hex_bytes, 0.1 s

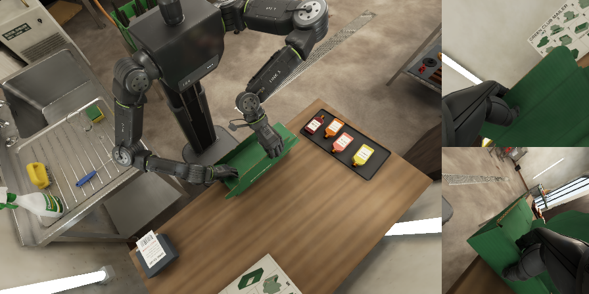R -64 903 269, 20 95 -24, 79 -1 61, 45, tips 14 17 106, 18 75 108, 3 74 106, -10 75 103, -23 77 91. L 100 685 293, 12 98 -14, -61 18 77, 0, tips 14 -46 98, 17 -55 104, 2 -55 104, -10 -56 102, -23 -67 92. Base. Camera 945, -9 90 43, 99 10 0

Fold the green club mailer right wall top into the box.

7FD7FE82C83689B7F09E67FD80D7F37FD8647F08007F37FA7FF7E27F48007EB802800800800800800800FFF800800800800800800800800800800800800800800800800800800
